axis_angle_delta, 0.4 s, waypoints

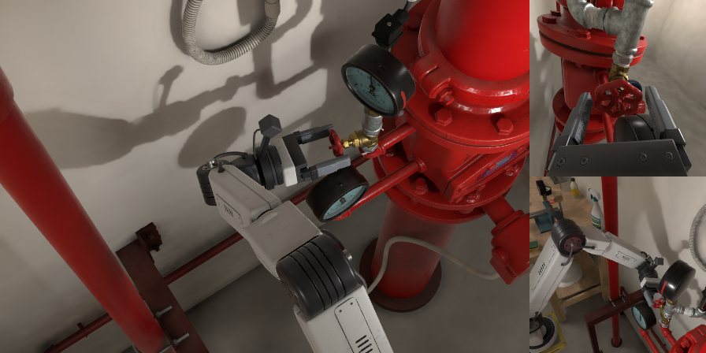R 511 -179 1183, -26 -97 0, -91 24 35, 61. Camera 71 183 2429, 34 -18 -92, -54 -84 -3

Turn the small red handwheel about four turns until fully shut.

position: 0.0 0.0 0.0; rotation: 0.26 0.97 0.00 45.4
